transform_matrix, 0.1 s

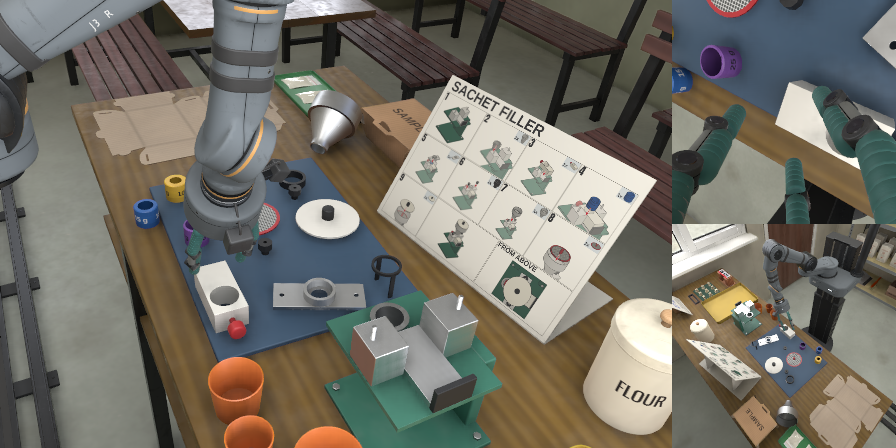R 458 11 107, 6 47 -88, 82 -52 -22, 67. Base. Camera 206 -679 710, 45 66 -60, 85 -52 7
matrix: 0.566 0.822 0.059 0.458 0.712 -0.524 0.467 0.011 0.415 -0.222 -0.882 0.107; gripper: 0.067
base: 0.000 0.000 0.000

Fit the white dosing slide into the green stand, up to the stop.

matrix: 0.566 0.822 0.058 0.458 0.713 -0.524 0.466 0.011 0.414 -0.222 -0.883 0.108; gripper: 0.082
